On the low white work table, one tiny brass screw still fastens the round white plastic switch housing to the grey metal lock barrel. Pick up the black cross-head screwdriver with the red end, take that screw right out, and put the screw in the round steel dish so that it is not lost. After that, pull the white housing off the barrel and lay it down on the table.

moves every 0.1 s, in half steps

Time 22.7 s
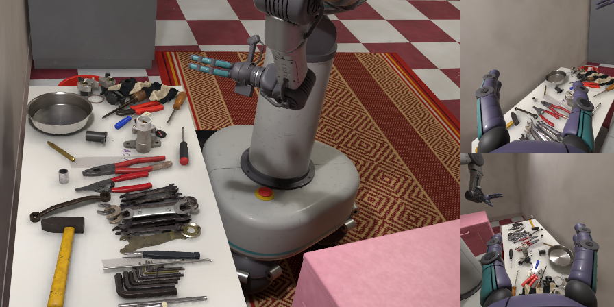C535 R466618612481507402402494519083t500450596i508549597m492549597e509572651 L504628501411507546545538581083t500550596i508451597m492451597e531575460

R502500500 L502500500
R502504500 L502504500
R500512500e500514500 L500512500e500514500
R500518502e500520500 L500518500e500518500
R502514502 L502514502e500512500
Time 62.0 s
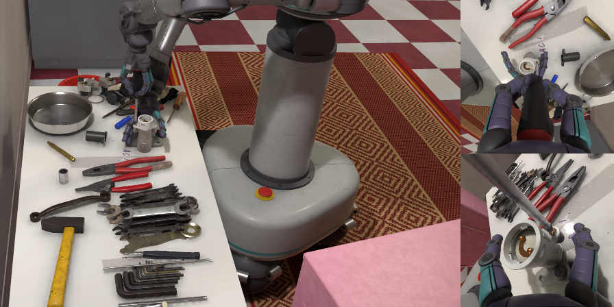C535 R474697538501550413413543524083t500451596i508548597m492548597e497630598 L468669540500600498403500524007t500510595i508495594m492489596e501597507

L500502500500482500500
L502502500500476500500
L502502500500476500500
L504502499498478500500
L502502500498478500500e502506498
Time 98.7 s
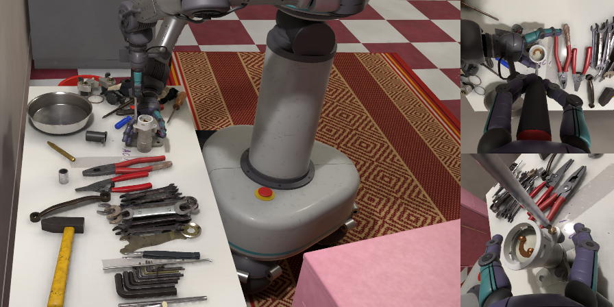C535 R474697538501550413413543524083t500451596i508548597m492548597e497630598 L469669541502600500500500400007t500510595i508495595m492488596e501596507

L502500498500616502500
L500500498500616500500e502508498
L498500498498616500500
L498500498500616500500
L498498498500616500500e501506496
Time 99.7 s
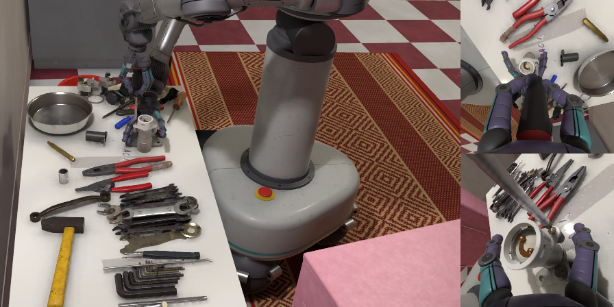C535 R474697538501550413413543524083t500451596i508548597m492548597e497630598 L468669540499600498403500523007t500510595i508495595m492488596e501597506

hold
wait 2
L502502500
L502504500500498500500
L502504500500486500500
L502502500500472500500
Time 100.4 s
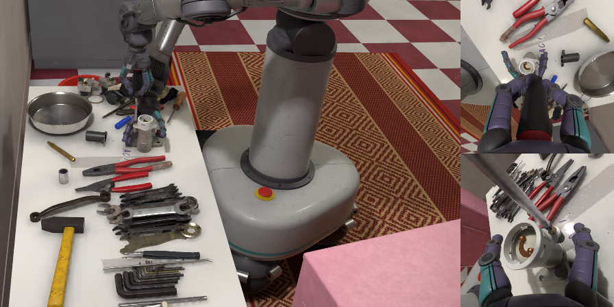C535 R474697538501550413413543524083t500451596i508548597m492548597e497630598 L468669540500600498402500519007t500510595i508495595m492488596e501598506

L502502500500460500500e500506500
L502504500500448500500
L502504500500438500500
L502504502500428500500
L504506501500410500500e500502502
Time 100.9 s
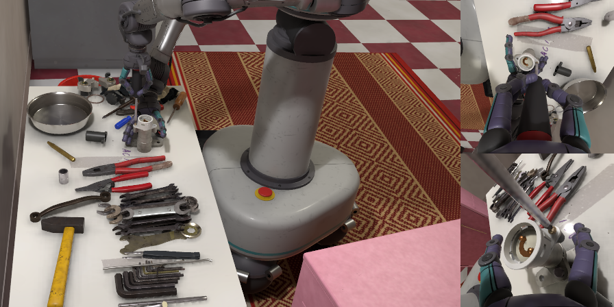C535 R474697538500550413413543524083t500451596i508548597m492548597e497630598 L469669540501600498405500468007t500510595i508495595m492488596e501598506

L504506501500392500500
L504506501500386500500e500506500
L502506502500386500500
L502506502500384500500
L503506504500384500500
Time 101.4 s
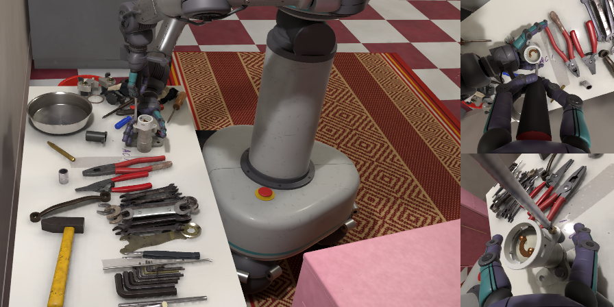C535 R474697538501550413413543524083t500451596i508548597m492548597e497630598 L469669541502600500480500402007t500510595i508495595m492488596e501597507

L501504504500384500500e500502502
L500506502500384500500
L500506502500384500500
L500504502500386500500
L498506500500386500500e501496504
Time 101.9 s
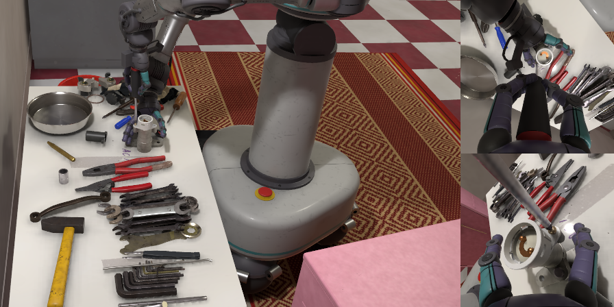C535 R474697538500550413413543524083t500451596i508548597m492548597e497630598 L469669542502600501577500436007t500510595i508495595m492488596e501595508

L498506500500384500500
L500504500500384500500
L498506500500384502500e499496506
L498506500500384500500
L500504498500384500500
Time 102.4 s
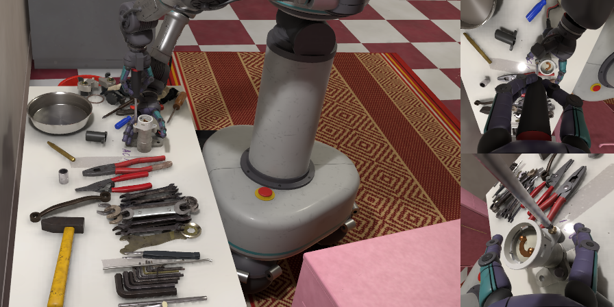C535 R474697538501550413413543524083t500451596i508548597m492548597e497630598 L468669542499600502592500538007t500510595i508495595m492489596e500593510

L500504498500384500500e500494508
L500506498500386500500
L500506498500386500500
L500504498500384500500
L502504498500384500500e500494512
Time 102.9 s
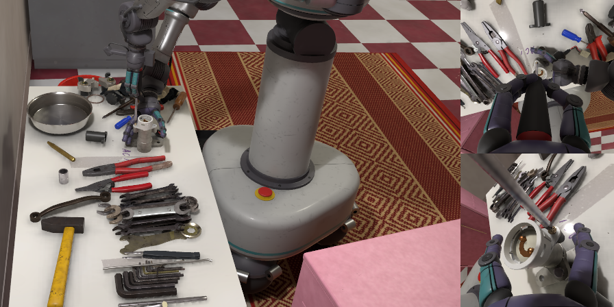C535 R474697538500550413413543524083t500451596i508548597m492548597e497630598 L468669541498600500521500598007t500510595i508495595m492488596e500590513

L502504498500392500500
L502500498500432500500
L502496500500484500500
L500496502500544500500
L500496502500592502500
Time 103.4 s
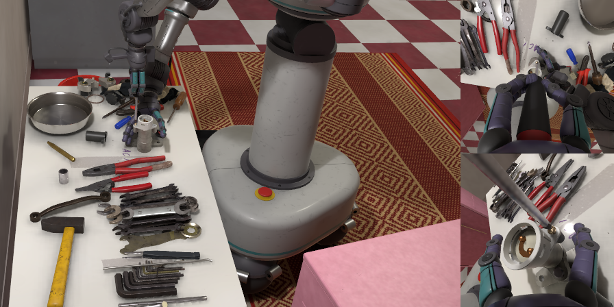C535 R474697538501550413413543524083t500451596i508548597m492548597e497630598 L468669541499600499474500597007t500510595i508495595m492489596e500589515

L500498502500612502500e500512480
L503500504500616500500
L502500502500616500500
L502500502500616500500
L502500502500616500500e501514485
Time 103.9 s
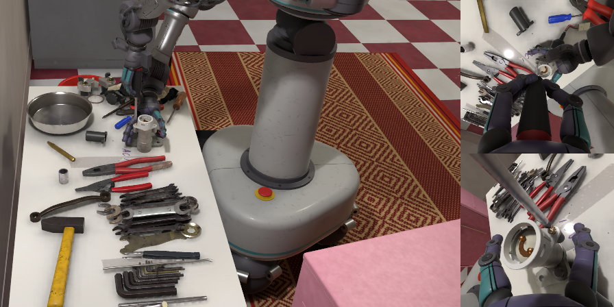C535 R474697538501550413413543524083t500451596i508548597m492548597e497630598 L468668542499600501573500568007t500510595i508495595m492489596e500591511

L504500501500616500500
L504500501500616500500
L504498501500616500500
L504500499500616500500e502514489
L506500499500616500500
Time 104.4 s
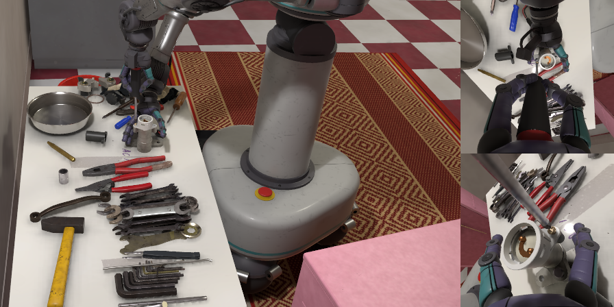C535 R474697538500550413413543524083t500451596i508548597m492548597e497630598 L469669542501600502594500465007t500510595i508495595m492489596e501594508

L504500497500616500500
L502500498500618500500
L502500498500616500500e503508493
L502500498500616500500
L502500498500616500500
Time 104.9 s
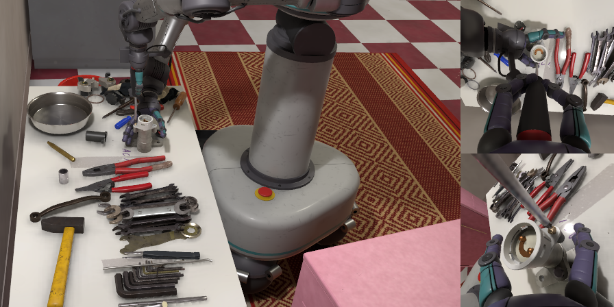C535 R474697538501550413413543524083t500451596i508548597m492548597e497630598 L469669541502600500511500401007t500510595i508495595m492489596e501596507

L502498498500616500500
L500498498500616500500t500481490m500522488e501508496
L500500498500616500500
L499500496500618500500
L498500498500618500500
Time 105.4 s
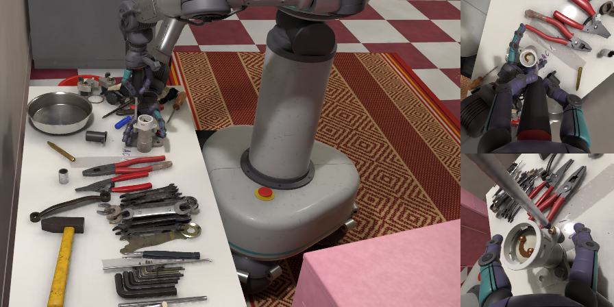C535 R474697538501550413413543524083t500451596i508548597m492548597e497630598 L469668540501600498416500446007t500510595i508495595m492489596e501597506

L498500500500616500500e502508498
L498500500500610500500
L500500500500576502500t500482490i500508496m500521488
L500498500500536502500
L500498500500512500500
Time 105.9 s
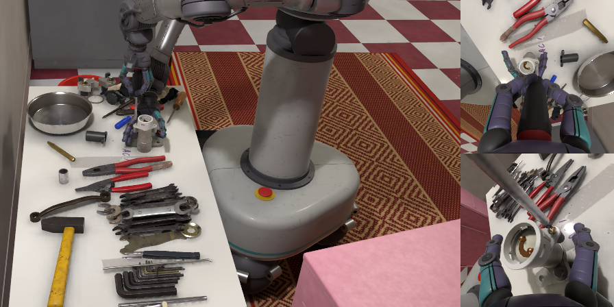C535 R474697538501550413413543524083t500451596i508548597m492548597e497630598 L468668540499600498403500522007t500510595i508495595m492489596e501598505

Lm500520489
L502500502
L502500502500500500500
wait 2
L502502500
L502504500500498500500
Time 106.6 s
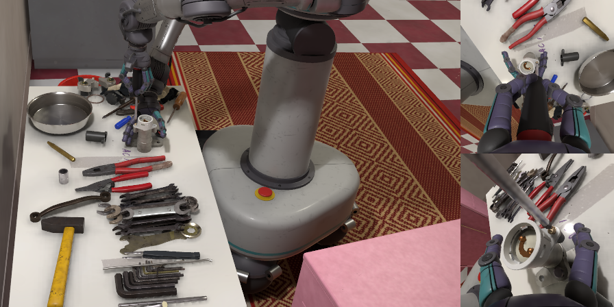C535 R474697538501550413413543524083t500451596i508548597m492548597e497630598 L468669540500600498403500524007t500510595i508495595m492488596e501598506

L502504500500488500500
L502504500500474500500
L502504500500458500500
L502504500500448500500e502508498
L502504500500438500500
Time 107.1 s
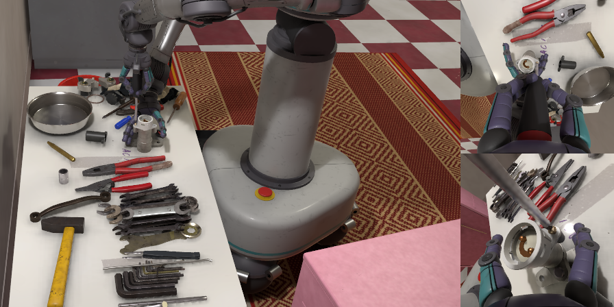C535 R474697538501550413413543524083t500451596i508548597m492548597e497630598 L469669540500600498400500495007t500510595i508495595m492488596e501598506

L504504499500426500500
L504506501500410500500
L504506501500394500500
L502506502500386500500e500504502
L502506502500386500500
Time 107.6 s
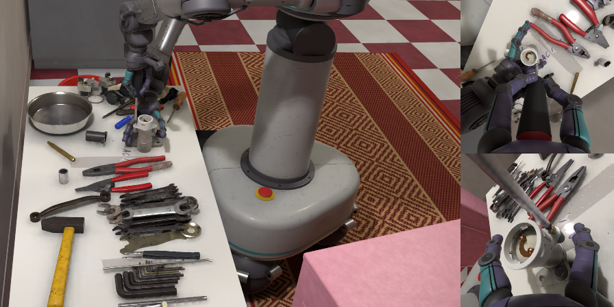C535 R474696538500550413413543524083t500451596i508548597m492548597e497630598 L469669541501600499432500426007t500510595i508495595m492489596e501598506

L502506502500386500500
L503506504500384500500e500502502
L502506502500384500500
L500506502500384500500
L500506502500384500500
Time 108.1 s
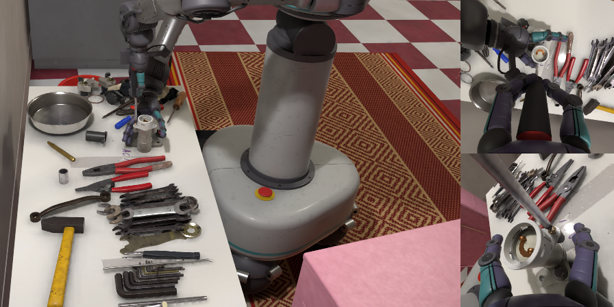C535 R474697538500550413413543524083t500451596i508548597m492548597e497630598 L469669541502600501543500410007t500510595i508495594m492489596e501596507

L500506502500386500500e500502502
L498506500500386500500
L498506500500384500500
L498506500500384500500
L500506500500384500500e501496504
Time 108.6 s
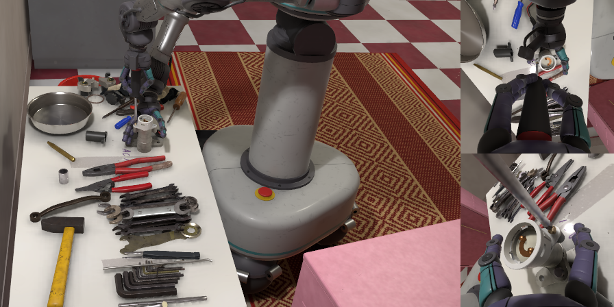C535 R474697538500550413413543524083t500451596i508548597m492548597e497630598 L469669542500600502600500496007t500510595i508495594m492489596e501594509

L500506498500386500500
L498506498500386500500
L500506498500384500500
L500504498500384500500e500496508
L500506498500386500500
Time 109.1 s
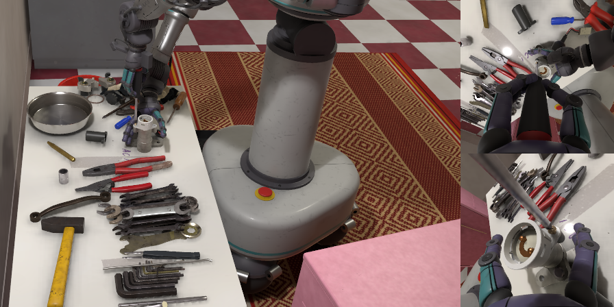C535 R474697538501550413413543524083t500451596i508548597m492548597e497630598 L468669542498600501550500586007t500510595i508495594m492488596e500592511

L502506498500386500500
L502504498500384500500
L502504498500392500500e500498510
L502500498500432500500
L502498500500484500500
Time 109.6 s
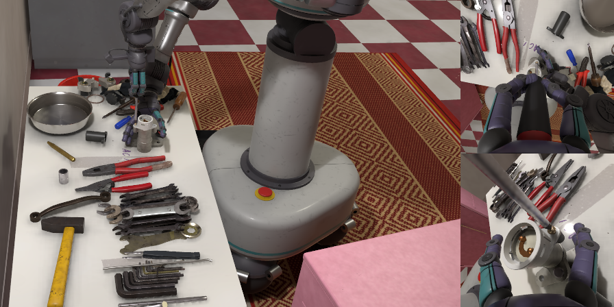C535 R474697538500550413413543524083t500451596i508548597m492548597e497630598 L468669541499600499461500592007t500510595i508495595m492488596e500589514

L500496502500544500500
L500496502500592500500
L502498502500612502500
L503500504500616502500e499514484
L502500502500616500500
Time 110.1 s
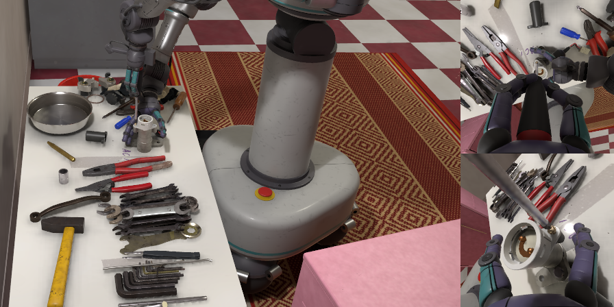C535 R474697538501550413413543524083t500451596i508548597m492548597e497630598 L468668542498600501537500593007t500510595i508495595m492488596e500591511

L502500502500616500500
L502500502500616500500
L504500501500616500500
L504498501500616500500e500514490
L504498499500616500500
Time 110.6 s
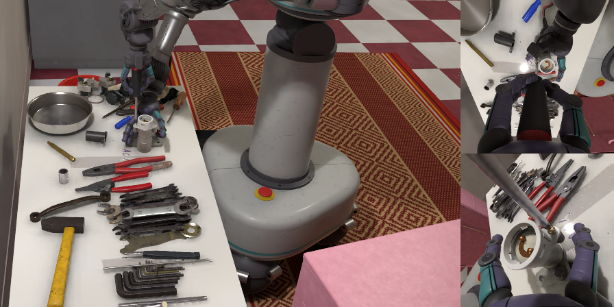C535 R474697538500550413413543524083t500451596i508548597m492548597e497630598 L469668542500600502600500509007t500510595i508495595m492488596e501593508

L504500499500616500500
L504500499500618500500
L504500497500618500500e502510491
L504500497500616500500
L502500498500616500500
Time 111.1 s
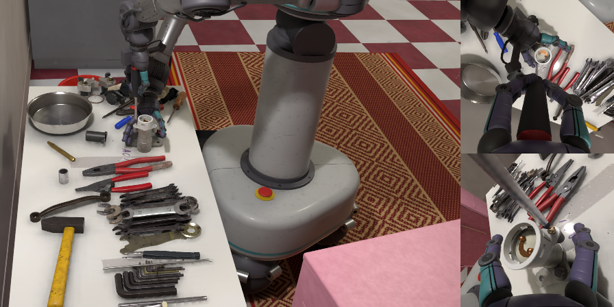C535 R474697538501550413413543524083t500451596i508548597m492548597e497630598 L469668541502600501552500415007t500510595i508495595m492488596e501596507

L502500498500616500500e501510496
L502500498500616500500
L502500498500616500500
L500498498500616500500
L500498498500618500500e501508496
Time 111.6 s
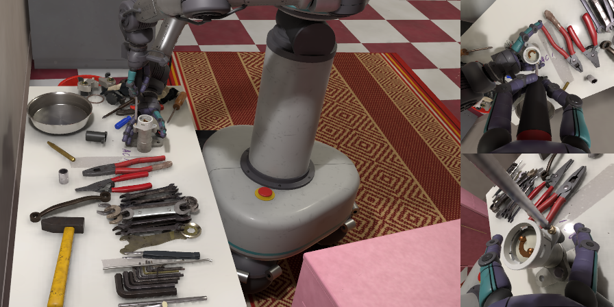C535 R474697538501550413413543524083t500451596i508548597m492548597e497630598 L469668541502600499448500415007t500510595i508495595m492488596e501597506

L498500498500618500500
L498500498500616500500
L500500500500616500500
L498500500500610502500e501506496
L498500500500576502500
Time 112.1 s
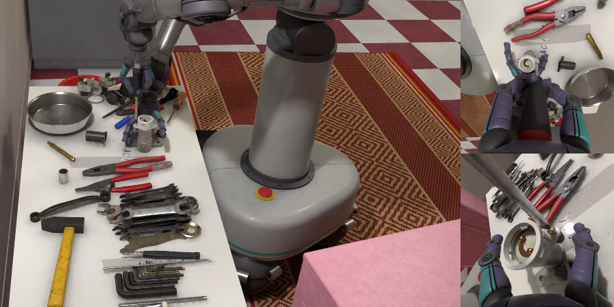C535 R474697538500550413413543524083t500451596i508548597m492548597e497630598 L468668540500600498400500507007t500510595i508495595m492488596e501598505

L500500500500536500500
L502500500500514500500
hold
hold
L500500500
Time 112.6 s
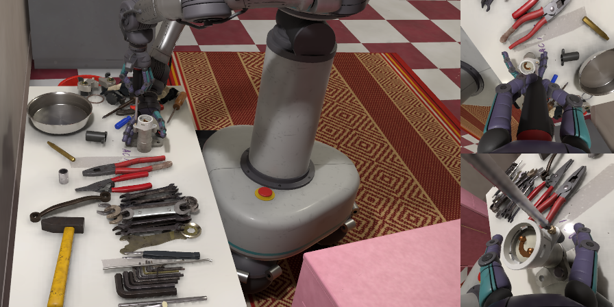C535 R474697538501550413413543524083t500451596i508548597m492548597e497630598 L468669540499600498403500524007t500510595i508495595m492488596e501598505

L500504500500496500500
L502504500500486500500
L502502500500472500500
L502504500500458500500
L502504500500448500500
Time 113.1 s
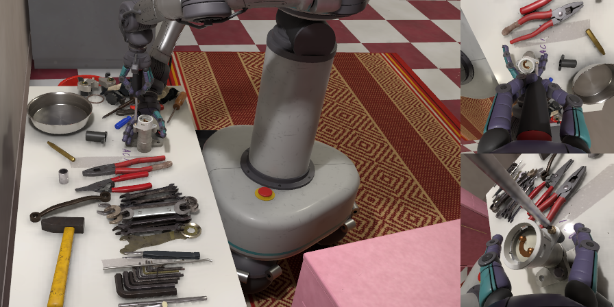C535 R474697538500550413413543524083t500451596i508548597m492548597e497630598 L469669540500600498400500500007t500510595i508495595m492488596e501598506

L502504502500438500500
L504506501500428500500e500504502
L504506501500410500500
L504506501500394500500e500508500
L504506501500386500500
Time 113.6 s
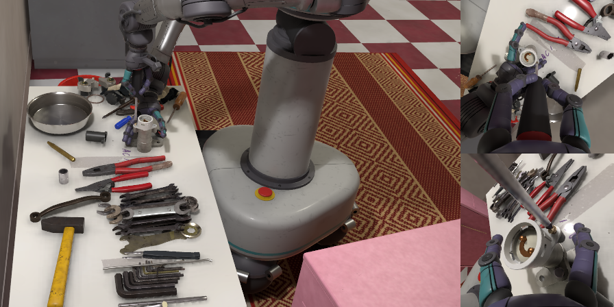C535 R474697538501550413413543524083t500451596i508548597m492548597e497630598 L469669540501600498425500434007t500510595i508495595m492488596e501598506

L504506501500384500500
L503506504500386500500t500481489
L503506504500386500500e500504502
L500506502500384500500
L500506502500384500500
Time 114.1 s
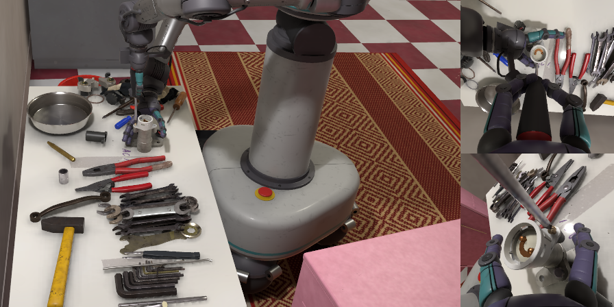C535 R474696538500550413413543524083t500451596i508548597m492548597e497630598 L469669541502600500523500403007t500510595i508495595m492488596e501597506

L501506504500384500500
L500506502500384500500e500500502
L498506502500386500500
L498506502500386500500
L498506500500384502500
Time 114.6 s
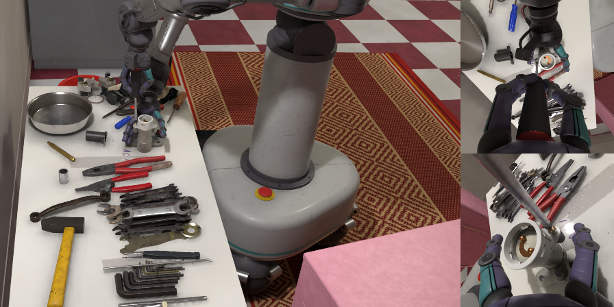C535 R474697538501550413413543524083t500451596i508548597m492548597e497630598 L469669542501600502599500485007t500510595i508495595m492488596e501595508

L498506500500384502500e500500502
L500506500500384500500
L500506498500384500500
L500506498500386500500
L500506498500386500500
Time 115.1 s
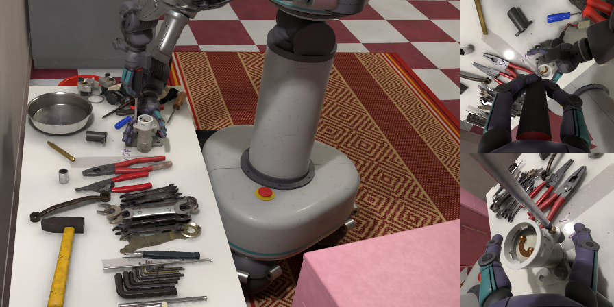C535 R474697538501550413413543524083t500451596i508548597m492548597e497630598 L468669542499600501568500573007t500510595i508495594m492488596e500593510

L500506498500384500500e500496510
L500506498500384500500
L502506498500384500500
L502504498500392500500e500496510
L502500498500434500500
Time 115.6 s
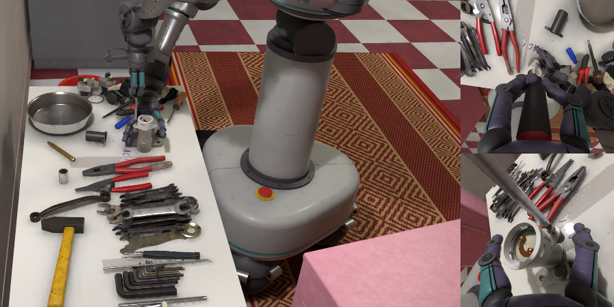C535 R474697538500550413413543524083t500451596i508548597m492548597e497630598 L468669541499600500463500593007t500510595i508495595m492488596e500590513

L502498500500484500500
L502496502500544500500i500509495m500521489
L503496504500592502500
L502498502500612502500
L500500502500616500500e501516484
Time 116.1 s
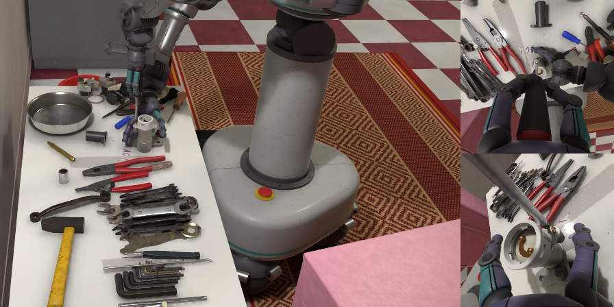C535 R474697538501550413413543524083t500451596i508548597m492548597e497630598 L468668541498600501527500596007t500510595i508495595m492488596e500590511

L501500504500616500500
L502500502500616500500
L504500501500616502500
L504500501500616502500e500512490
L504500501500616500500
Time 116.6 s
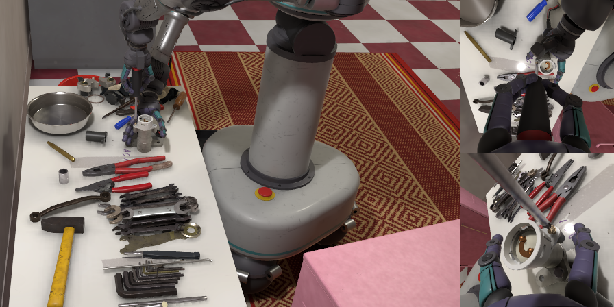C535 R474697538501550413413543524083t500451596i508548597m492548597e497630598 L469668542500600502598500519007t500510595i508495595m492488596e500593508

L504500499500616500500
L504498499500616500500
L504500499500618500500e502514491
L504500497500618500500
L504500497500616500500
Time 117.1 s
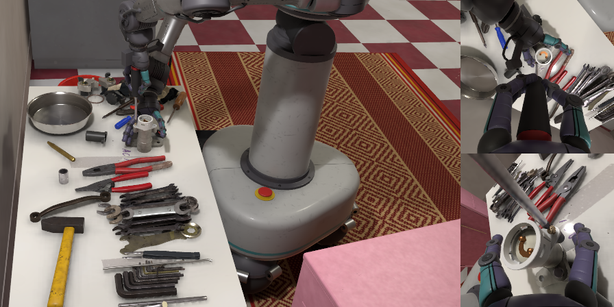C535 R474697538500550413413543524083t500451596i508548597m492548597e497630598 L469668541502600502570500428007t500510595i508495595m492488596e501596506

L502500498500616502500
L502500498500616502500e501506496
L502498498500616500500
L500500498500616500500
L500500498500616500500e502508498
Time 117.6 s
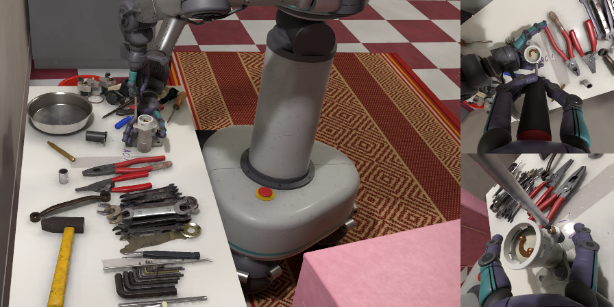C535 R474697538501550413413543524083t500451596i508548597m492548597e497630598 L469668541502600499457500410007t500510595i508495595m492488596e501597506

L500500498500618500500
L500500498500618500500
L498500500500616500500e502502500
L498498500500616502500
L498498498500610502500
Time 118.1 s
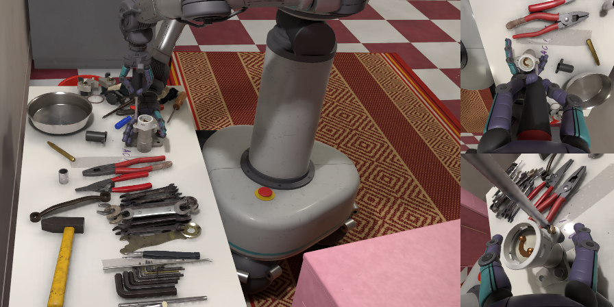C535 R474697538501550413413543524083t500451596i508548597m492548597e497630598 L469668540500600498400500497007t500510595i508495595m492488596e501598505

L500500500500574500500e501508496
L500500502500536500500
L500500500500514500500
hold
hold
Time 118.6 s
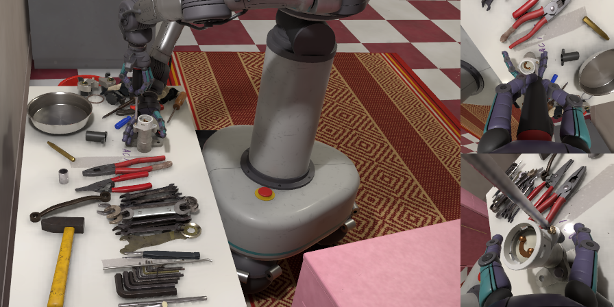C535 R474697538501550413413543524083t500451596i508548597m492548597e497630598 L468668540500600498403500524007t500510595i508495595m492488596e501599505

L502502500
L502504500500498500500
L500502500500486500500
L500502500500472500500
L502504500498460500500
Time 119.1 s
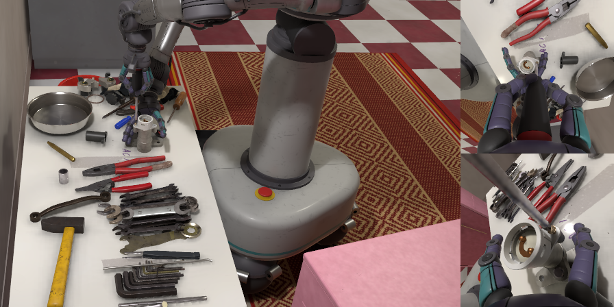C535 R474697538501550413413543524083t500451596i508548597m492548597e497630598 L468669540500600498400501509007t500510595i508495594m492488596e501599505

L504504499498450500500
L502504500500438502500
L502504500500426502500
L504504501500410500500e500508500
L504506501500394500500
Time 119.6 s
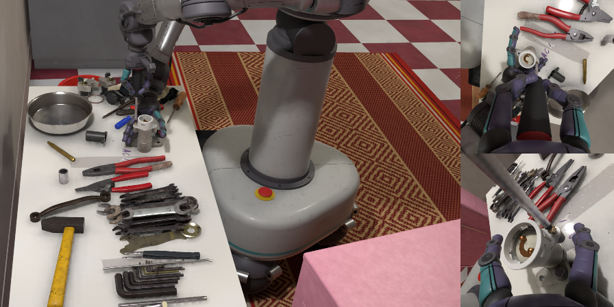C535 R474697538501550413413543524083t500451596i508548597m492548597e497630598 L469669541501600499418500442007t500510595i508495594m492488596e501598506

L504506501500386500500
L502506502500386500500
L502506502500386500500t500480488e500502502
L502506502500384500500
L503506504500384500500
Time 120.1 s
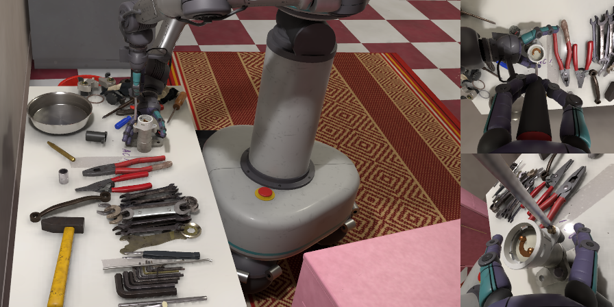C535 R474697538500550413413543524083t500451596i508548597m492548597e497630598 L469669541502600500513500401007t500510595i508495594m492488596e501597506

L501506504500386500500e500504502
L500506502500386500500
L500506502500384500500
L500504502500384500500
L500504500500384500500
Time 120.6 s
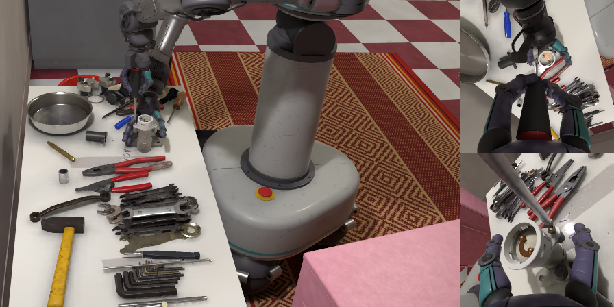C535 R474697538501550413413543524083t500451596i508548597m492548597e497630598 L469669542500600502594500465007t500510595i508495594m492488596e501596507

L498506500502386500500e499502504
L498506500502386500500
L500504500500384500500
L500504500500384500500e499496506
L500506498500386500500
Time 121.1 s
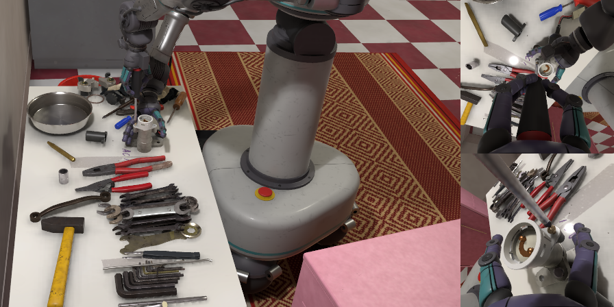C535 R474697538501550413413543524083t500451596i508548597m492548597e497630598 L468669542499600501575500566007t500510595i508495594m492488596e500594509

L500506498500386500500
L500504498500384500500
L500504498500384500500e500498508
L502506498500386500500
L502504498500394502500
